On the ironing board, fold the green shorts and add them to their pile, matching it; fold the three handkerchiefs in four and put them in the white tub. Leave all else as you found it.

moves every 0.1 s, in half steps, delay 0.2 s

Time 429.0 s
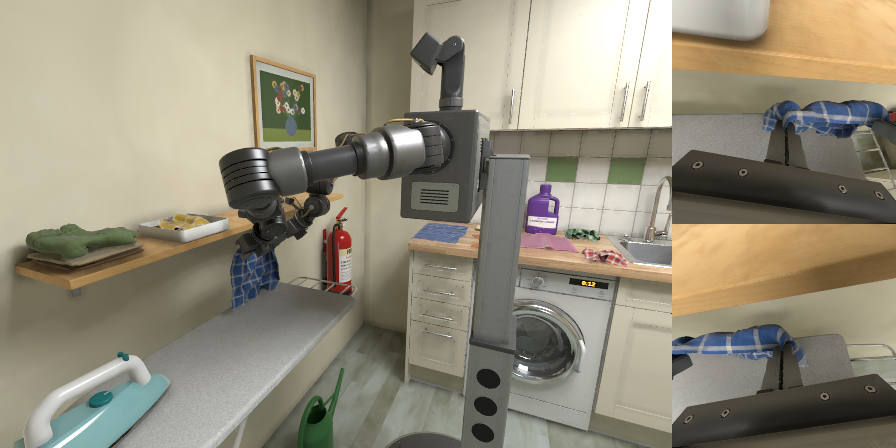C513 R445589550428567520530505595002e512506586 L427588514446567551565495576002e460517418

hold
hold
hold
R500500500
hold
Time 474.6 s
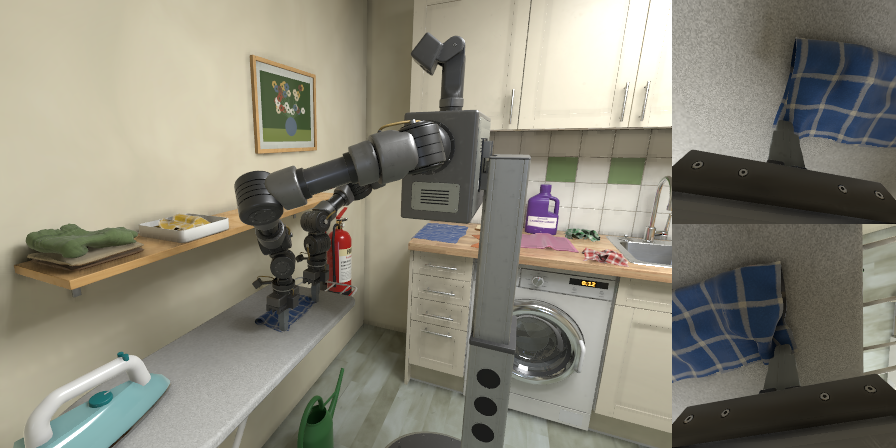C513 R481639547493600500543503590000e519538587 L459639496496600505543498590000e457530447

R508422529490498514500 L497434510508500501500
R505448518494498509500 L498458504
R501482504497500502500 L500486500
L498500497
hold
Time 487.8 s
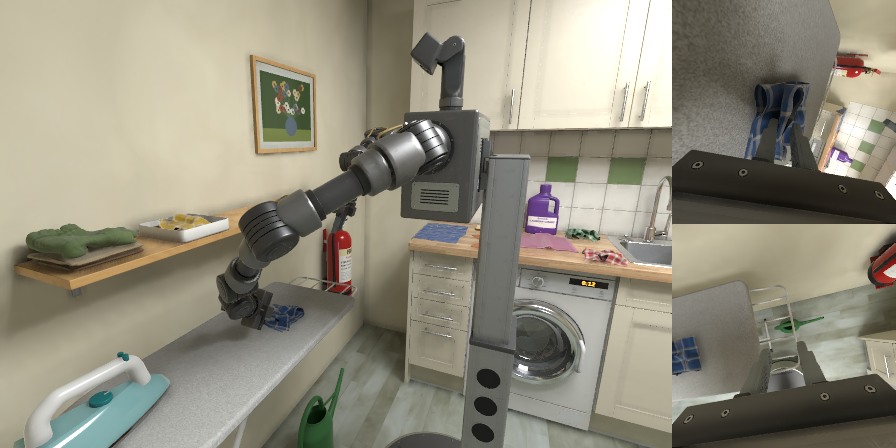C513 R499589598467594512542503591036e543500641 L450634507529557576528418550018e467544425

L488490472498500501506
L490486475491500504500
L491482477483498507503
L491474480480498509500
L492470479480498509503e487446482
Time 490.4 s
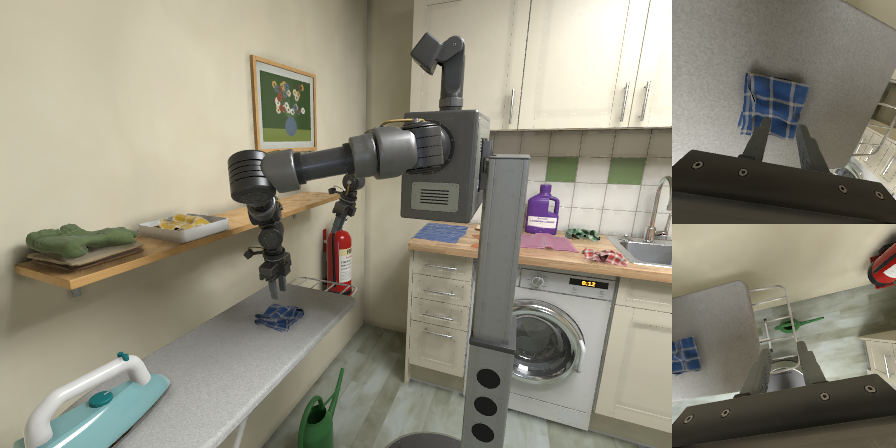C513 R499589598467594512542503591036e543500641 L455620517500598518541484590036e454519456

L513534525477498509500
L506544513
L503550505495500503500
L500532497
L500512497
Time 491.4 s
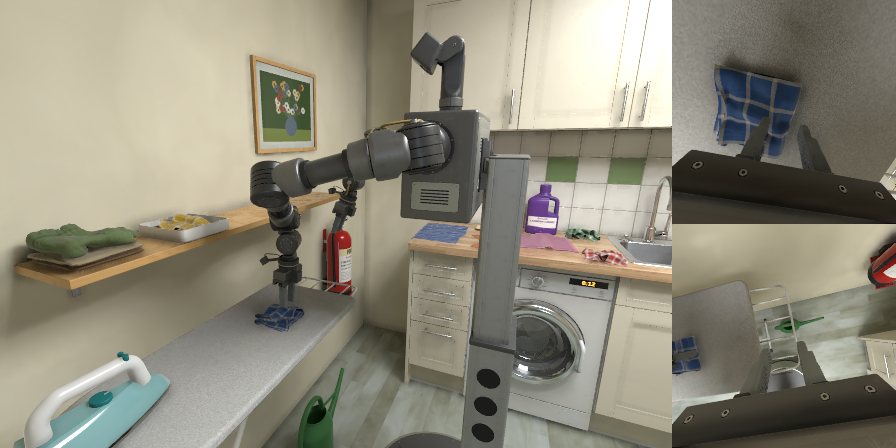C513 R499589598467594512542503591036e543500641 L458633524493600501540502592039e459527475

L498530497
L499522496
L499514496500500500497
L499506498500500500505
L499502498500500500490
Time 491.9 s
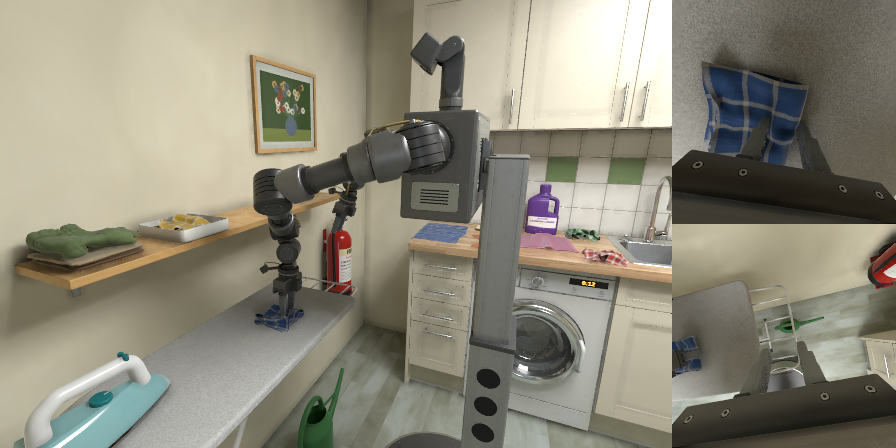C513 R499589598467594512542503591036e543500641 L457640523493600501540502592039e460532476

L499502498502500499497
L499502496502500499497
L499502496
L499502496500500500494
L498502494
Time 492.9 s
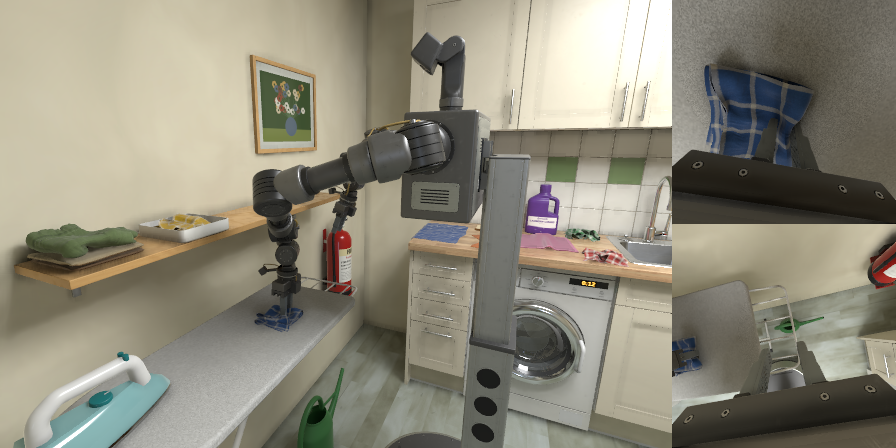C513 R499589598467594512542503591036e543500641 L457641522493600501540502592016e460532474

L496502491500500500492
L496502491
L497502492500500500495
hold
hold
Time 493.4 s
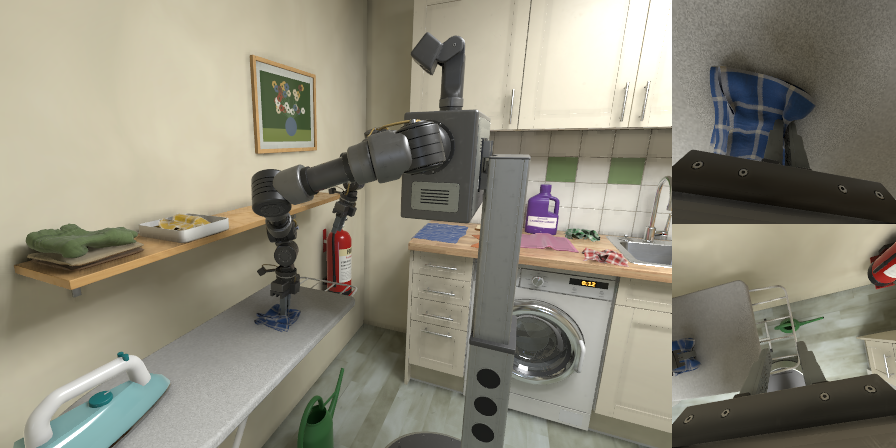C513 R499589598467594512542503591036e543500641 L456641520493600502540501592003e459532472

hold
hold
L498480494500500503500
L499458491501500504500
L497442492501500504500
L499438491502500503500e486452483
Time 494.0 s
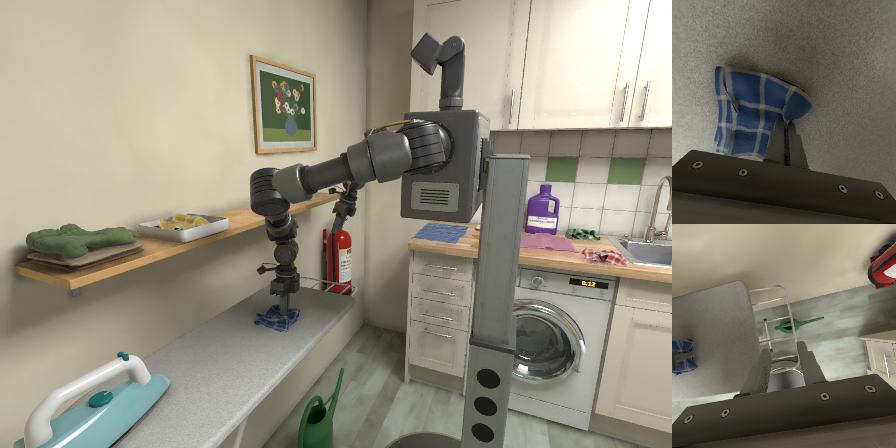C513 R499589598467594512542503591036e543500641 L456637519491600502540502592003e458529470

L494430487502504506500
L494426485501510509500
L491418480500512510500
L490412475501512509500
L488408472503510510500
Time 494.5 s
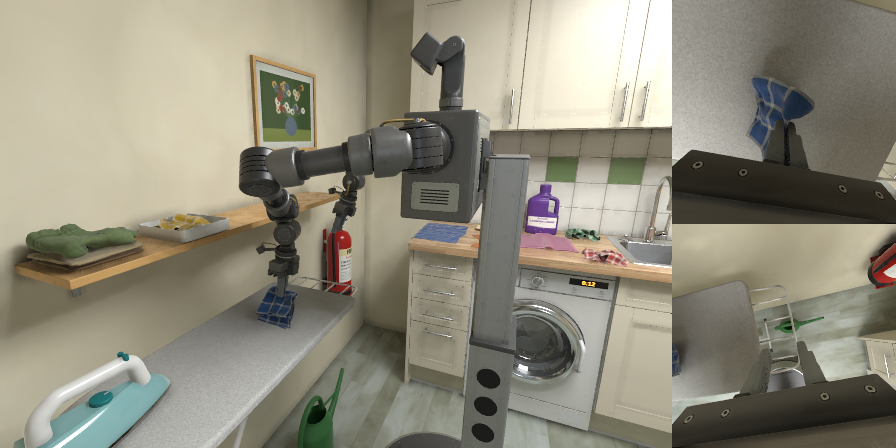C513 R499589598467594512542503591036e543500641 L454617515485599504545503589003e454514463

L488408469501510512500
L486410470500512510500e499428464
L485414472500514510500
L486420473498520511500
L487426475496528512500
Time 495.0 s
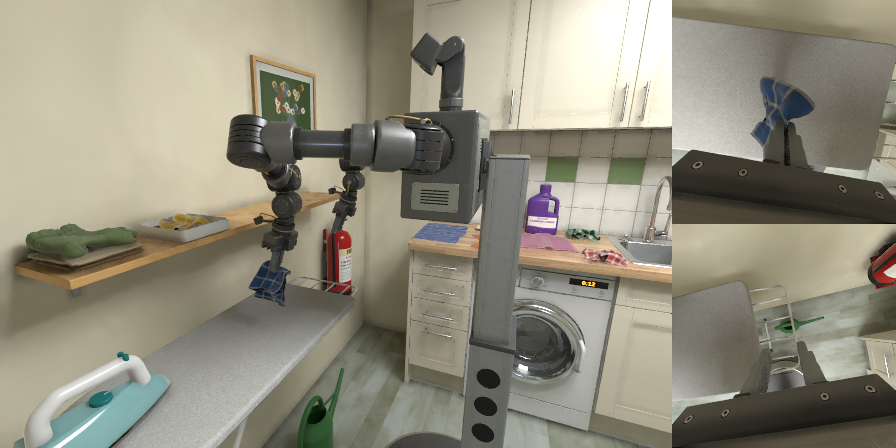C513 R499589598467594512542503591036e543500641 L451593508475597508554507584003e453496452

L484430474494532512500
L484432474494534512500
L484432474494534512500
L482434474495534513500e517454451
L481438477495534513500
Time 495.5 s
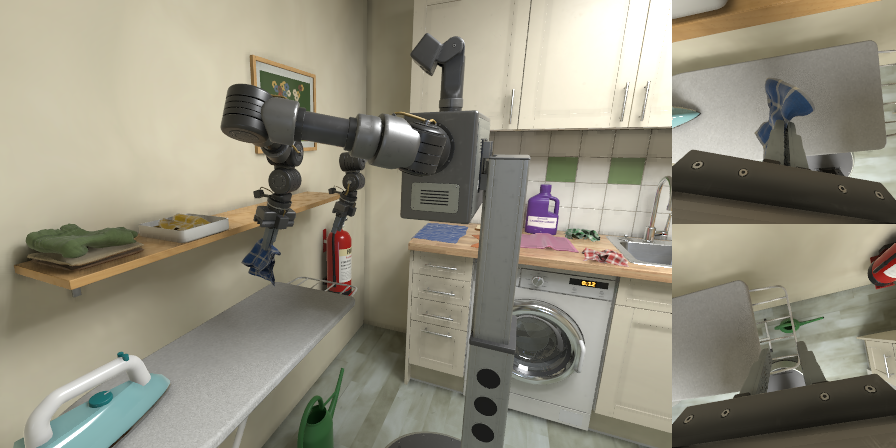C513 R499589598467594512542503591036e543500641 L447574501467594512574518564003e456483440

L481438477495534513500
L482440478494534512500
L482438478492534513500
L481438479492532516500
L480440482490530517500
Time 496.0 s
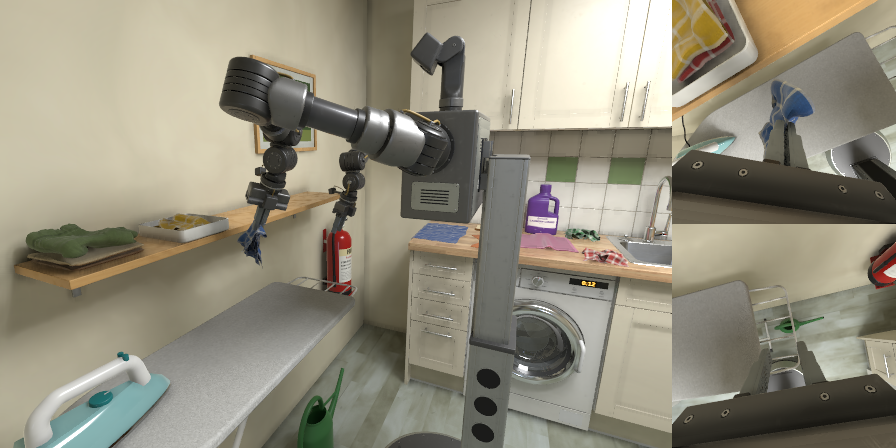C513 R499589598467594512542503591036e543500641 L442557494461590518588531537003e462474426

L478438483488530518500
L478438486488530518500
L478442486488530518500e520474473
L474442487487530519500e524466475
L470444489487530519500e525466477
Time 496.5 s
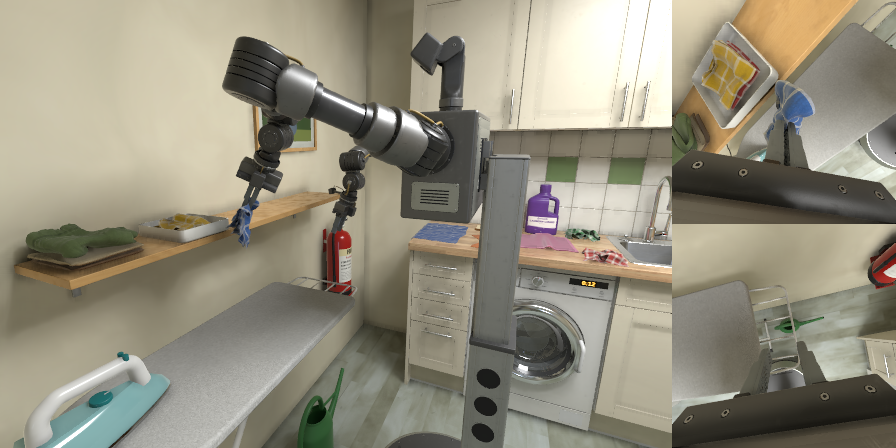C513 R499589598467594512542503591036e543500641 L437541490452585521588547507003e467468417

L469448490488530518500e522480475
L465452493488530518500
L459458494488528518500
L442462502493520517500
L424464510497514520500
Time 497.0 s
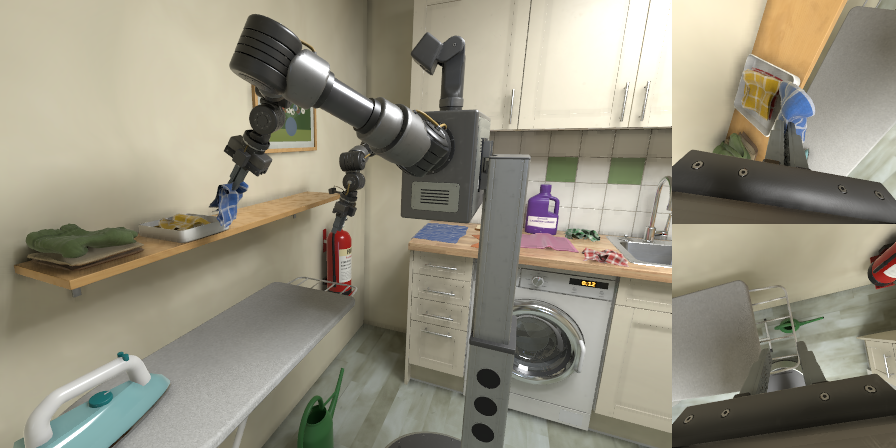C513 R499589598467594512542503591036e543500641 L427527487445579526577561478003e473464410

L409470520499512520500
L404478531498510518500
L412488535499506513500
L423498537
L431504537502500503500
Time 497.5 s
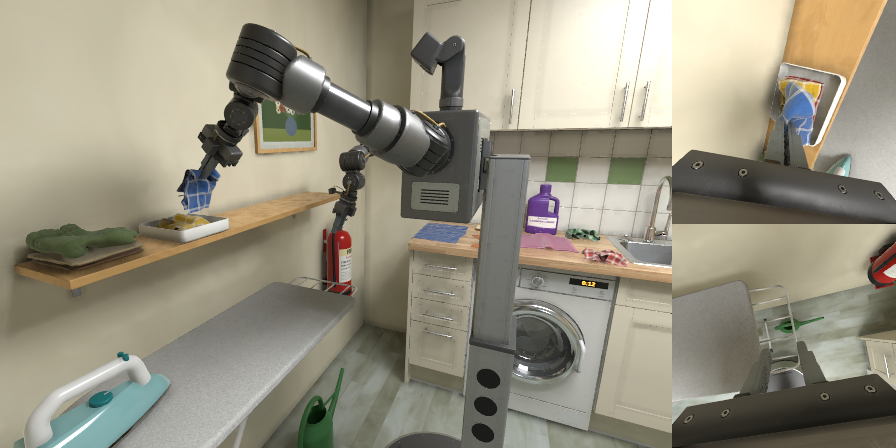C513 R499589598467594512542503591036e543500641 L405520493437571530564570469003e469467415

L435506536502500503500
L438510534
L445512529
L467510519501500502500
hold
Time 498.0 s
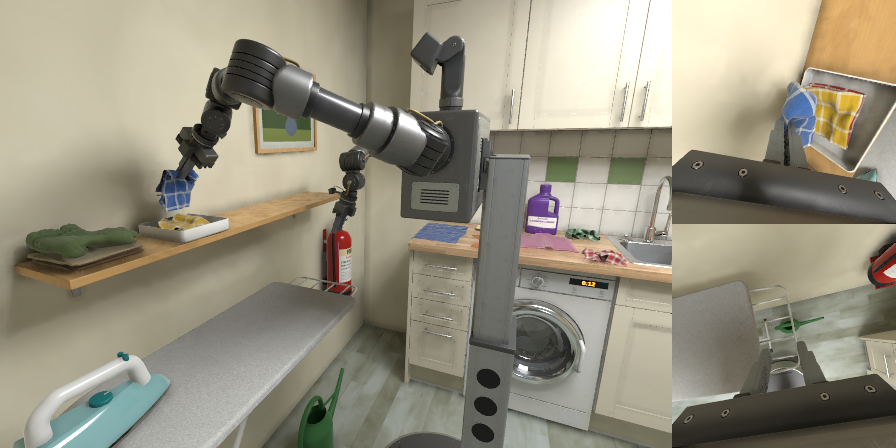C513 R499589598467594512542503591036e543500641 L387522501436570531563571470003e463470427

hold
hold
hold
hold
hold
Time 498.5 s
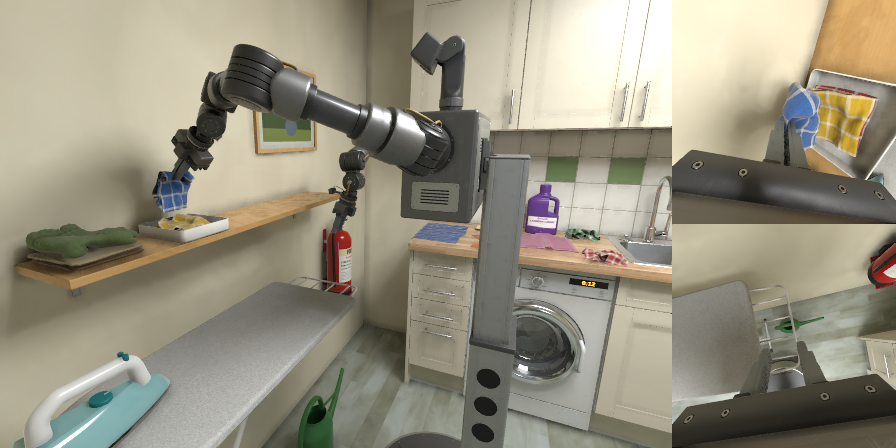C513 R499589598467594512542503591036e543500641 L386523502435569531563572470003e462470428

hold
L500500500
hold
hold
L484508509
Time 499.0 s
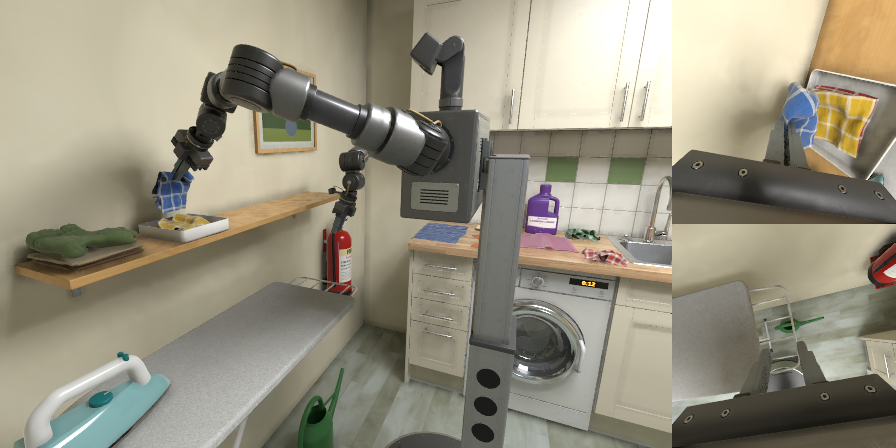C513 R499589598467594512542503591036e543500641 L385523502435569531563572470003e462470428

L470516516
L472522515
L483526510
L495532503
L507534495
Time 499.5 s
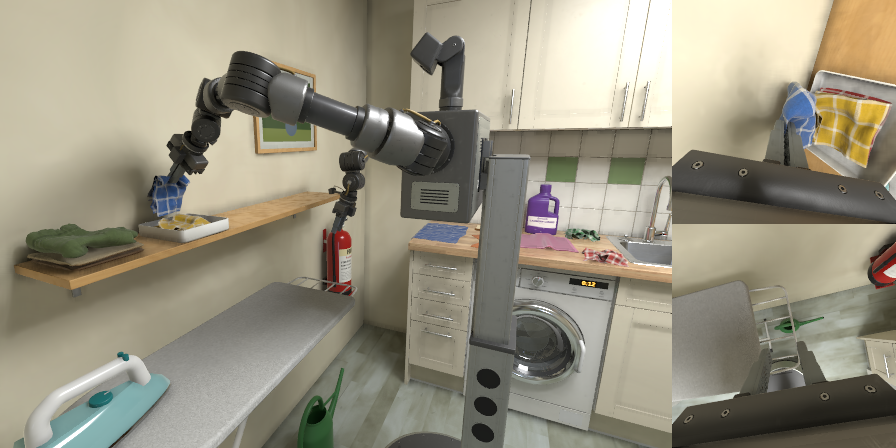C513 R499589598467594512542503591036e543500641 L380527505435570531563572470003e460473433

L516528491499500498500
L517518490
L520512491498500497500
L524512488497500495500
L525512490497500492500
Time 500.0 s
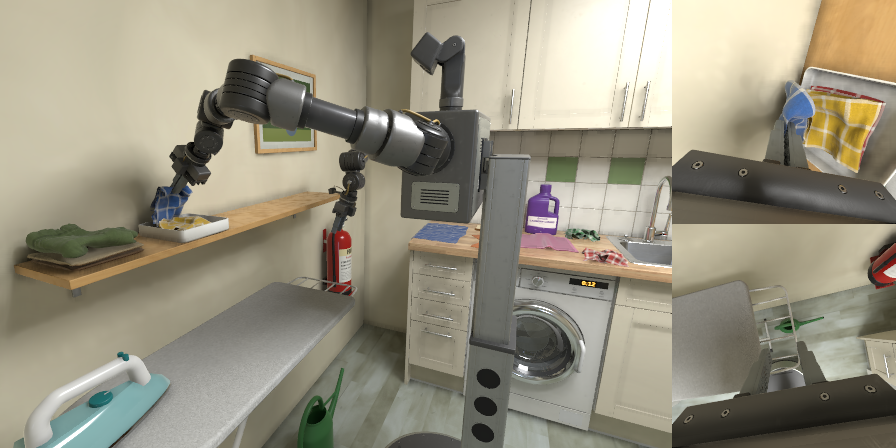C513 R499589598467594512542503591036e543500641 L384534503436571530564571469003e460476430

L525514487497500492500
L527514486496500491500e504492495
L525514487494500492500e504490495
L517510493e502496499
L506504498499500498500e500500497
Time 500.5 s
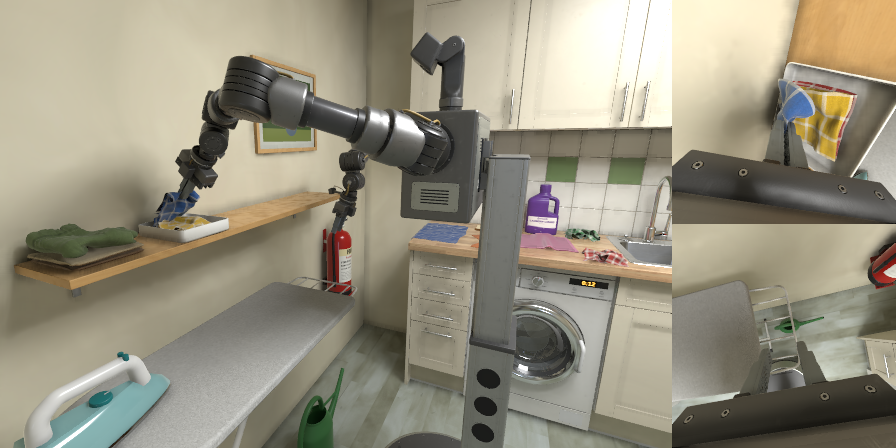C513 R499589598467594512542503591036e543500641 L390538500441576528569565467003e461475428

hold
hold
hold
hold
L511512495498500494500
L522524489494500487500
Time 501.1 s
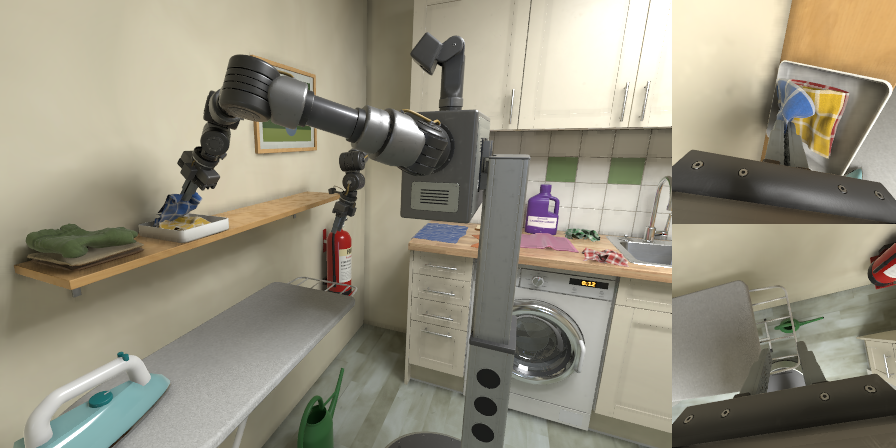C513 R499589598467594512542503591036e543500641 L391538500442577527569564467003e461475428

L525530487492500486500
L525528490492500486500
L520528491492500486500
L519524492492500486500
L514524492494500487500
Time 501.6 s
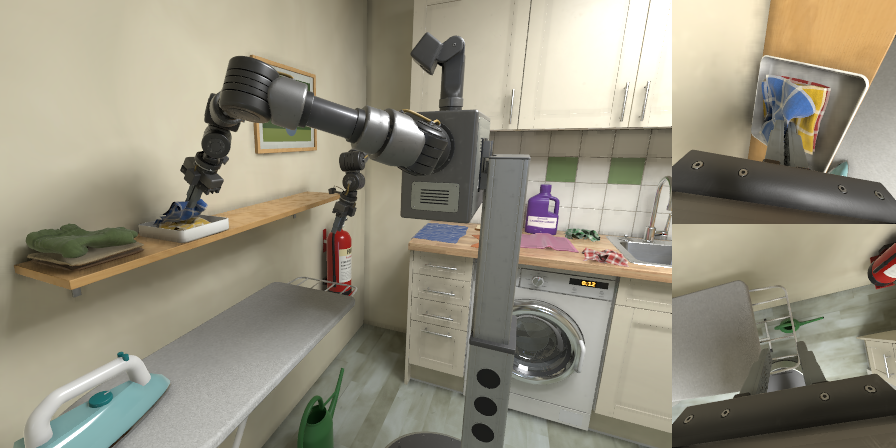C513 R499589598467594512542503591036e543500641 L396545497451584523576555464003e460475429

L511522495494500487500
L506524498494500487500
L500522500495500489500
L497522502496500491500
L497520502496500491500
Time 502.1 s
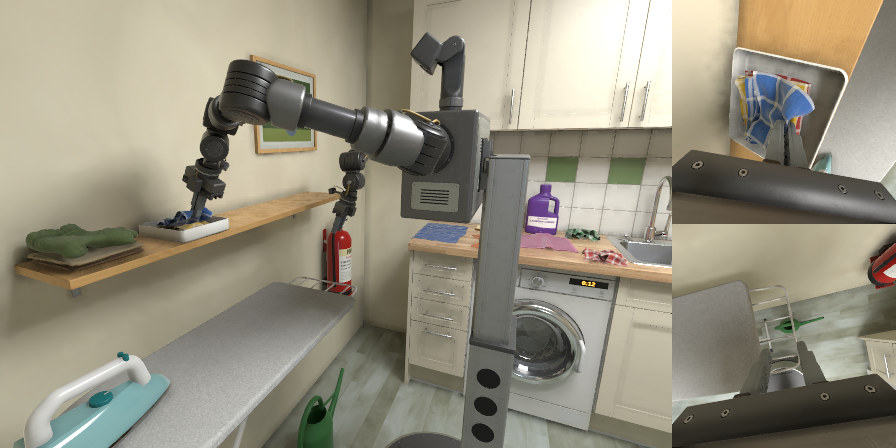C513 R499589598467594512542503591036e543500641 L399551496461590518582543461003e459477434

L498514501
hold
hold
L502498499
hold
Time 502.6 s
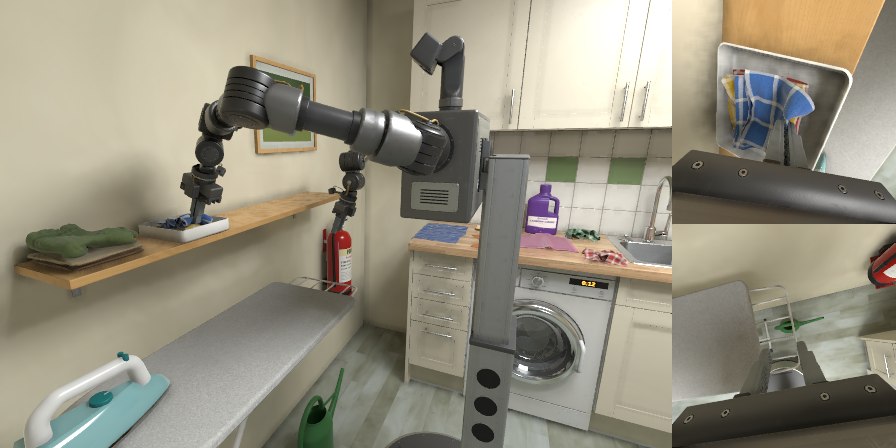C513 R499589598467594512542503591036e543500641 L398555496466593516584538460003e458478437

hold
hold
L497500500
hold
hold
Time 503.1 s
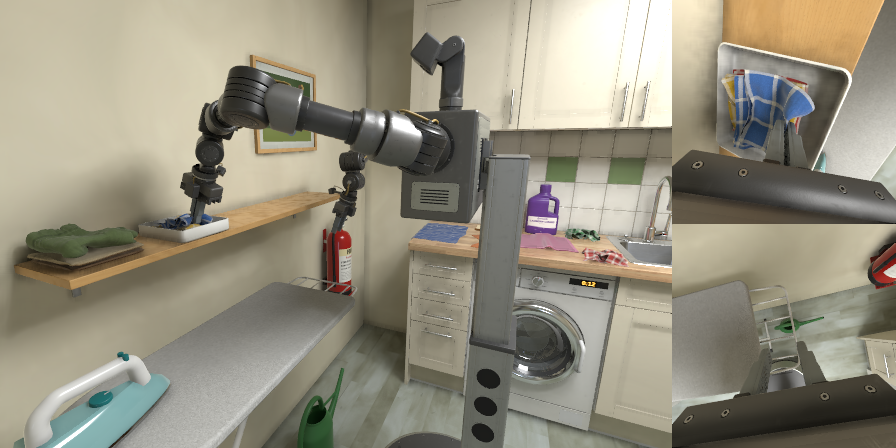C513 R499589598467594512542503591036e543500641 L398555496466593516584538460003e458478437

hold
L498504501
L497508502500500500510
L497506502500500500509
hold
hold
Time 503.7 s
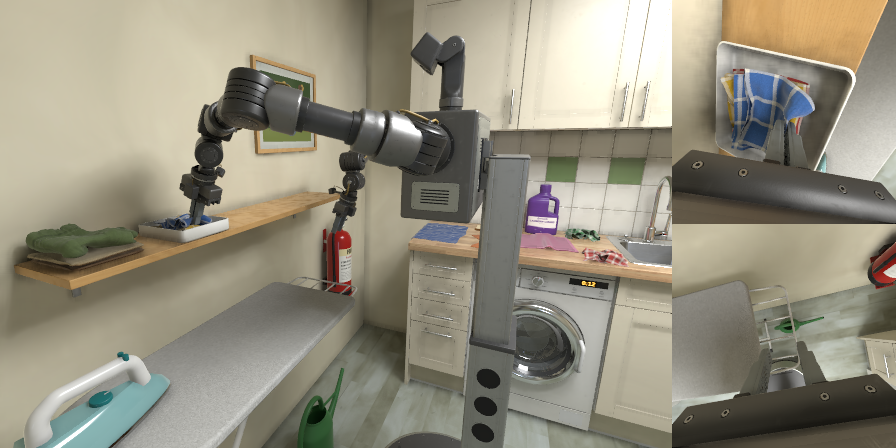C513 R499589598467594512542503591036e543500641 L398556496466593516584538460005e457479437

L502500499500500500506
L502498499
L500496500
hold
hold
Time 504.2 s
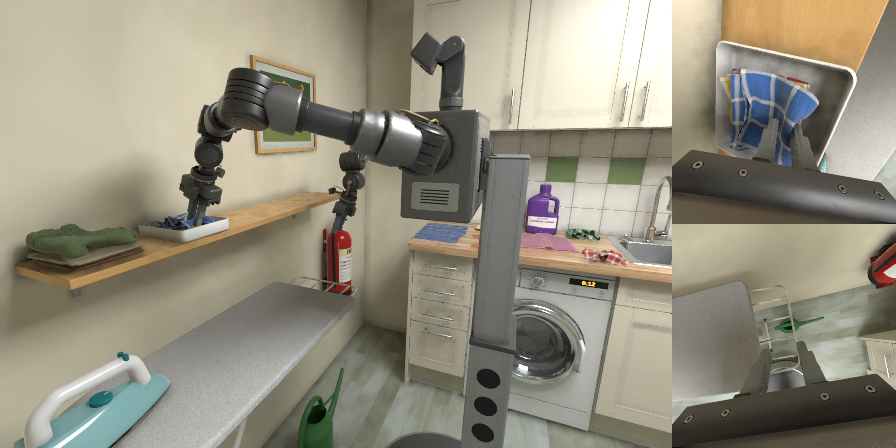C513 R499589598467594512542503591036e543500641 L398556496466593516584538460018e457479437

hold
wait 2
L508486497501500502500
L513470494502500506500
L516460491502500506500
L517458493503500505507
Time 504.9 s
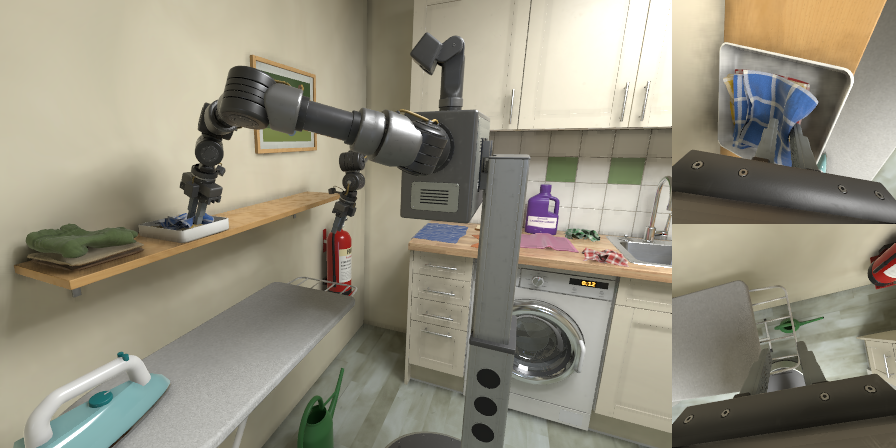C513 R499589598467594512542503591036e543500641 L399553496464592517583540461018e458477435

L515454494503500505500
L517450496503500508511
L518444497503500508500e516468481
L517442500503500505500
L512464499
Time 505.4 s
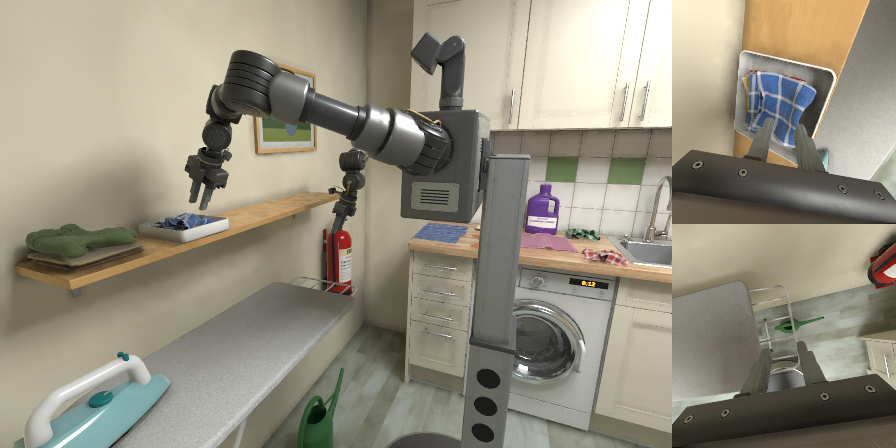C513 R499589598467594512542503591036e543500641 L403540494458589520580546462030e462471428

L504488499
hold
hold
hold
hold
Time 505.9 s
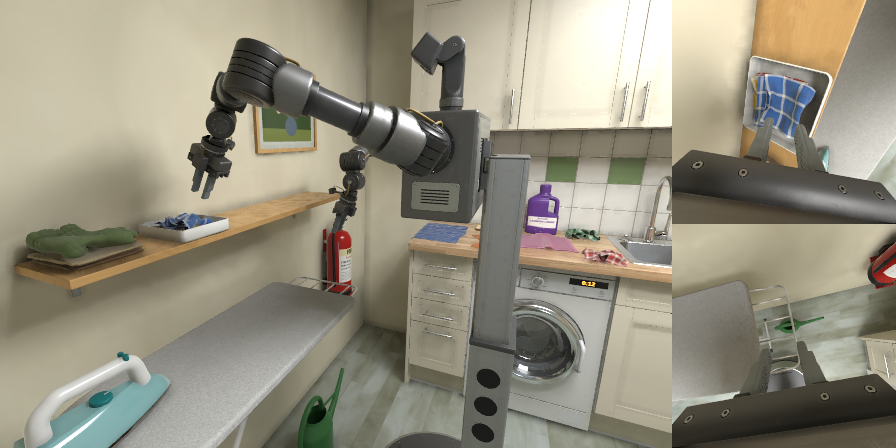C513 R499589598467594512542503591036e543500641 L404535494458588520580547462030e463468428

hold
L506498501
L503500500
hold
hold
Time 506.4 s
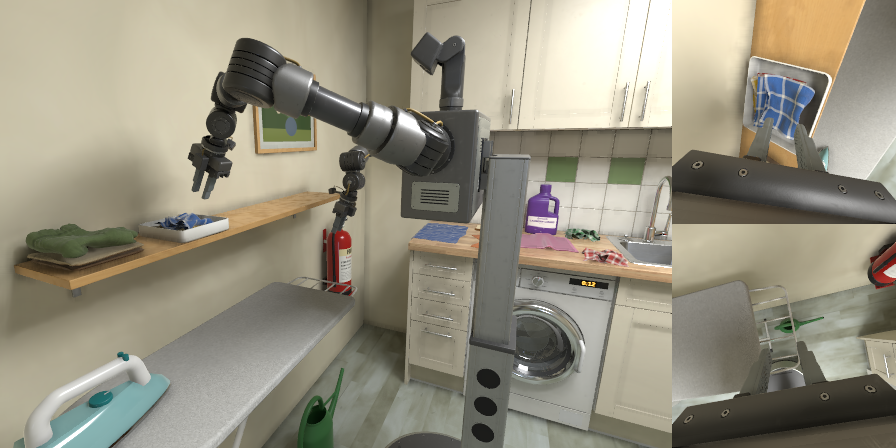C513 R499589598467594512542503591036e543500641 L405535494458588520580547462030e463468427

hold
L500500500505486497504
L498502501510472493507
L500504503513468491500
L498506501513468491504
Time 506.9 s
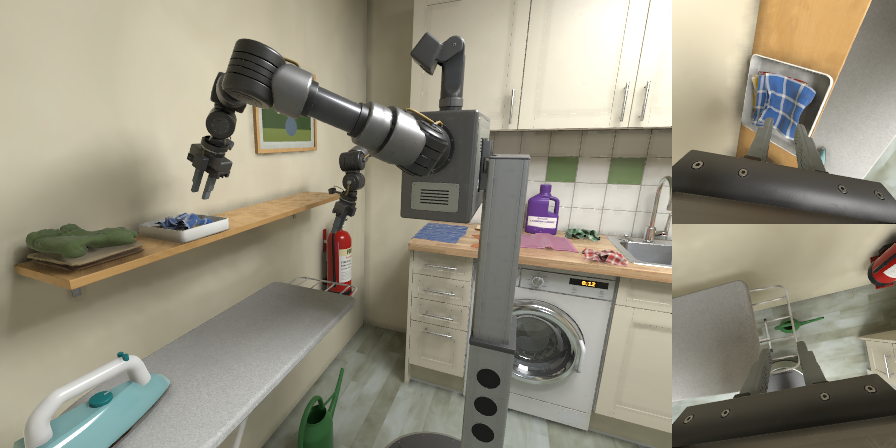C513 R499589598467594512542503591036e543500641 L405535494458589519584546472037e463468428

L496504501513466491500
L497504502513466491504
L498506501515466490500
L498506501513466491503
L498506501513466491500
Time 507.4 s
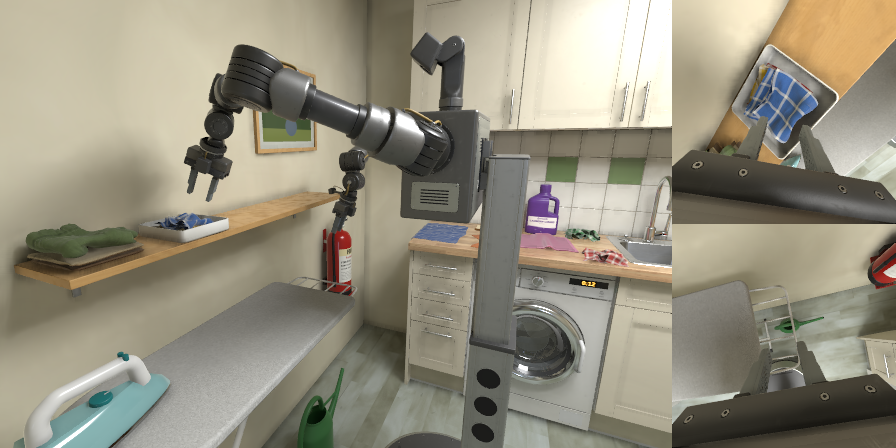C513 R499589598467594512542503591036e543500641 L404537495460590518592539505045e462471430

L498506501513468491504
L497508500513468491500
L497508502513466491500
L497508502512468489500
L498508501510470490504e498498511
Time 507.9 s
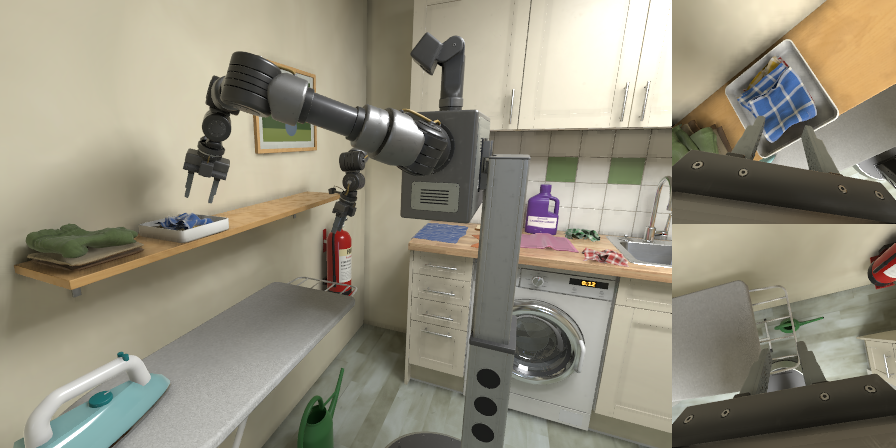C513 R499589598467594512542503591036e543500641 L403539495463591517588529538052e460473432

L498508501509470491500e500490514
L500506503509470491500e500490514
L498508501509470491500
L497508502509470491504
L496512501507470490500
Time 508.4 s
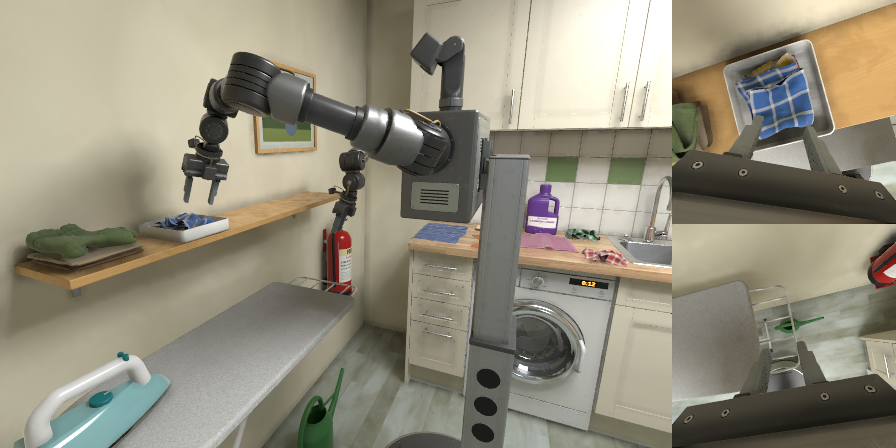C513 R499589598467594512542503591036e543500641 L402541496466593515575517564056e460472435

L496514501507470490500
L497514502507470493500
L497514502507470493504e498502511
L498516501509470491500e498502511
L497518502509472491500
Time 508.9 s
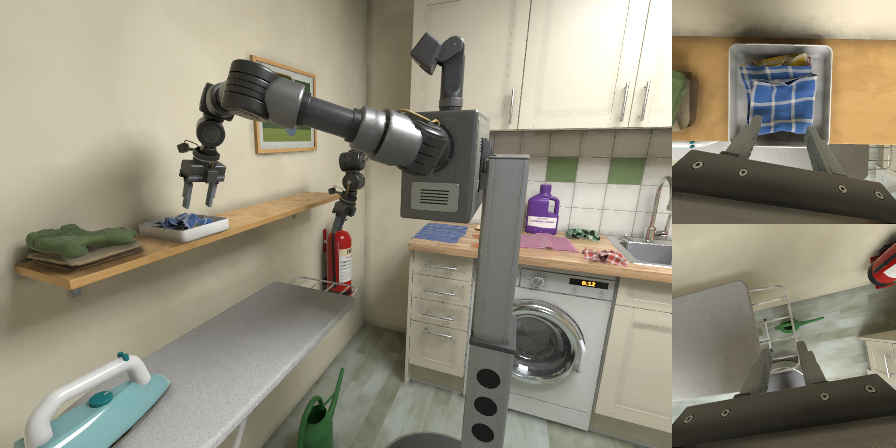C513 R499589598467594512542503591036e543500641 L401545496470595513555506583064e458474439

L497528502505482494500
L492534503
L492540503
L494542502
L497536502
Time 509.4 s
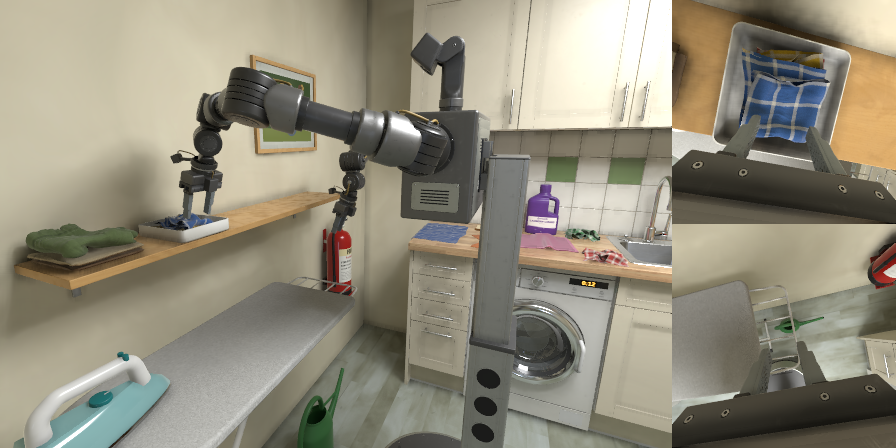C513 R499589598467594512542503591036e543500641 L400552497473595513543500590064e457479441

L498528501
L498516501
L496506501500500500503
L493500500500500500503
L491500501
